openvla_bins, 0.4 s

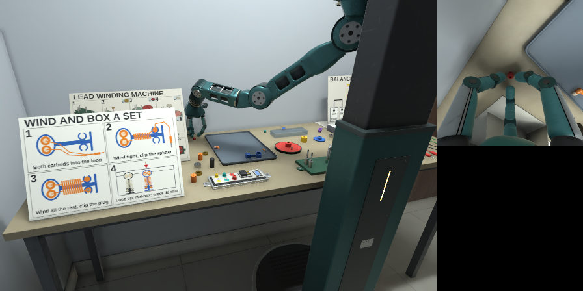R -118 -57 1215, -5 91 42, 47 39 -79, 22, tips 0 -19 153, 17 10 152, -16 9 153. Base. Camera 468, 1 -92 -40

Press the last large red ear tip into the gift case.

127 139 133 124 130 124 37 128 128 128 128 128 128 128 128 128 128 128 128
